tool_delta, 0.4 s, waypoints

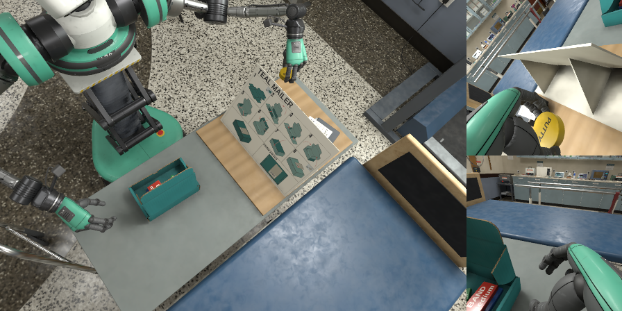R -283 967 184, 53 81 25, 58 -13 -81, 49, tips 15 15 124, 24 79 126, 7 79 126, -10 40 66, -21 40 59. L 320 931 732, 8 99 -7, -11 8 99, 52, tips 15 -12 124, 24 -78 125, 6 -80 125, -10 -42 56, -22 -42 51. Base. Camera 1141, 11 92 37, 99 -12 0

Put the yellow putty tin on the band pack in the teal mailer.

R500499500500501500501t500500500i500500499r500500500l499500500 L506463402517508514486t501489499i499505500m500506499r500500500l500500500 B500500500
